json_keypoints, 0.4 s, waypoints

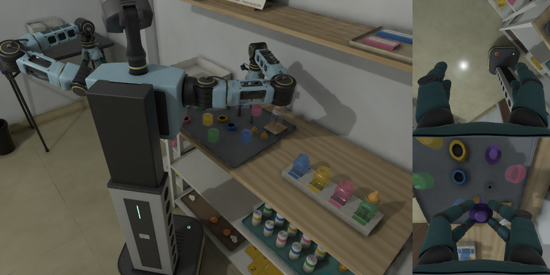R 422 -407 201, 1 0 -100, 76 -65 1, 21, tips 19 -18 130, 19 19 130, -19 19 130, -19 -20 130. L 329 341 289, 0 0 -100, 0 -100 0, 112, tips 19 66 131, 19 -66 131, -19 -66 131, -19 66 131. Base. Camera -808 -388 893, 77 13 -62, 17 -99 0
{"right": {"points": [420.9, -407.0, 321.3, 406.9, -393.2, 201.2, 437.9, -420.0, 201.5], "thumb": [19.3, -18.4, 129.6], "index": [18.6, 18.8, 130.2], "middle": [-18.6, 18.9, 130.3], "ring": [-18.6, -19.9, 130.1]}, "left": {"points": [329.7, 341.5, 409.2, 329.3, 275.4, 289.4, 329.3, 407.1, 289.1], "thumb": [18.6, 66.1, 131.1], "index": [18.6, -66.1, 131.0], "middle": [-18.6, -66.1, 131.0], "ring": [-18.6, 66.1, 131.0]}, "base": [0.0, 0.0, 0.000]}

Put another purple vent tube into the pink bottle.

{"right": {"points": [291.7, -515.6, 327.8, 281.9, -506.8, 207.8, 301.6, -523.9, 207.8], "thumb": [18.9, -11.4, 127.2], "index": [18.6, 7.2, 126.0], "middle": [-18.6, 5.6, 125.4], "ring": [-18.6, -7.9, 125.9]}, "left": {"points": [329.5, 341.3, 409.3, 329.2, 275.4, 289.2, 329.3, 407.1, 289.3]}, "base": [-0.2, -0.1, 0.000]}
